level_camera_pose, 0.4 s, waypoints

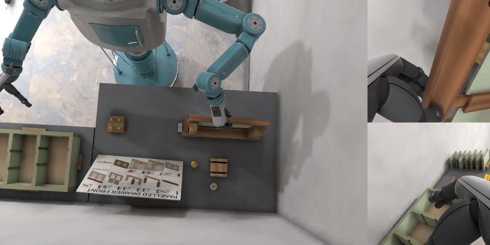R -628 1079 184, 25 55 -80, -97 13 -21, 96, tips 15 -12 123, 21 106 124, 4 106 125. L 185 1164 150, 58 81 -5, 6 2 100, 17, tips 15 -32 124, 24 -64 125, 7 -64 125. Base. Camera 2244, 0 99 12, 100 0 0
R343770296525555420403513479096t500500500i500500500m500500500 L546791288558581495506502600017t500500500i500500500m500500500 B500500500

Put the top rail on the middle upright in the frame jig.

L546793287558581495505503600002t501482494i499509497m499510496
